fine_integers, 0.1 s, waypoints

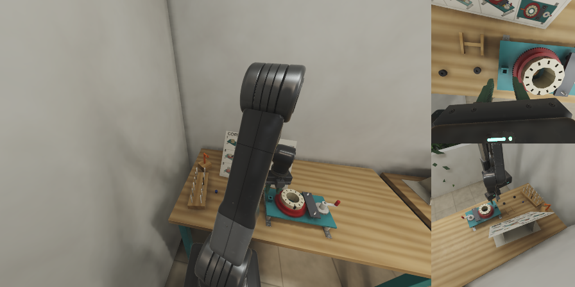R 396 -220 966, 0 0 -100, 8 -100 0, 41. Base. Camera -81 8 1562, 82 8 -57, 10 -100 0
39587,-21999,96632,31354,1206,-9,4094,0,0,0

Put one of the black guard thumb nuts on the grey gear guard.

38312,-13881,90885,31401,1326,18,4094,2,68,1
